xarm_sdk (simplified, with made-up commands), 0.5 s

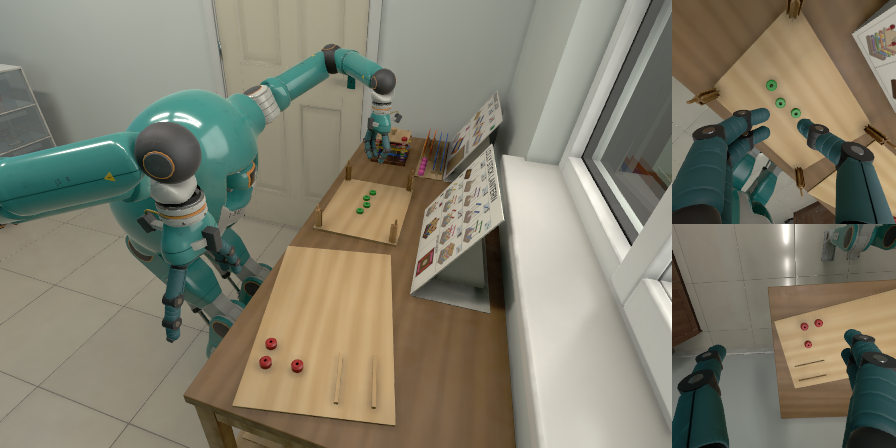R 365 -471 251, 0 0 -100, 0 100 0, 126, tips 0 -75 146, 12 74 147, -12 74 147. L 469 304 173, 1 0 -100, 73 -68 0, 30, tips 0 23 146, 12 -24 146, -12 -23 147. Base. Camera 673 -791 666, -24 79 -57, 95 31 3
right.set_servo_cartesian([365.2, -471.1, 251.0, -180.0, 0.0, 179.9])
right.set_gripper_position(850)
right.move_thumb(0.0, -74.9, 145.6)
right.move_index(11.5, 73.7, 146.7)
right.move_middle(-11.5, 73.6, 146.7)
left.set_servo_cartesian([468.8, 304.2, 173.0, 179.9, -0.5, 47.0])
left.set_gripper_position(201)
left.move_thumb(0.0, 23.5, 145.6)
left.move_index(11.5, -23.6, 146.1)
left.move_middle(-11.5, -23.2, 146.7)
base.move(0.0, 0.0, 0.0)

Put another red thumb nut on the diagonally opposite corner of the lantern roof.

right.set_servo_cartesian([365.3, -471.0, 250.7, -180.0, 0.0, 179.9])
left.set_servo_cartesian([454.5, 180.9, 170.1, 179.7, 0.3, 66.9])
left.set_gripper_position(204)
left.move_thumb(0.0, 23.1, 145.5)
left.move_index(11.5, -23.4, 146.1)
left.move_middle(-11.5, -23.1, 146.7)
